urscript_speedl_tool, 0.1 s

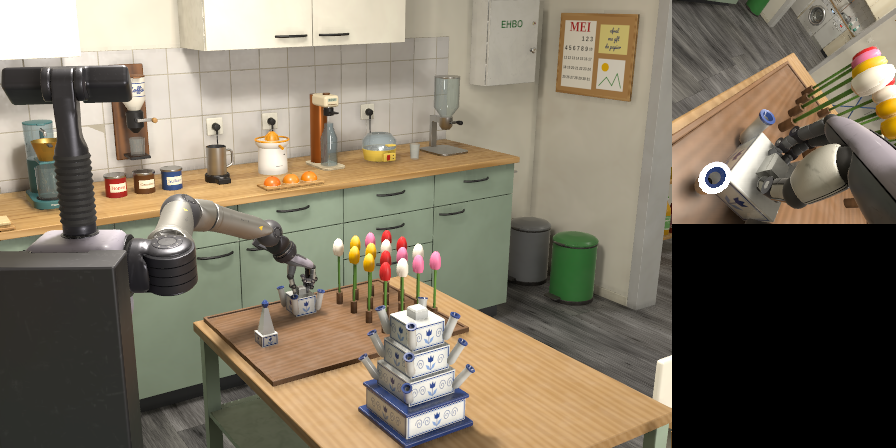R -99 759 1950, 0 100 0, 86 0 50, 19, tips 13 21 105, 21 52 106, 5 52 105, -8 34 55. Base. Camera 833, 0 28 96, 100 1 0

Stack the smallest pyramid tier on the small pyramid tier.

speedl(in_tool([0.000, 0.000, 0.000, 0.00, 0.00, 0.00]), a=5)
rq_move(248)
set_thumb([0.005, 0.050, -0.021])
set_index([-0.005, -0.025, -0.013])
set_middle([0.000, -0.017, -0.012])
set_ring([0.000, 0.000, -0.010])
set_base([0.000, 0.000, 0.00])
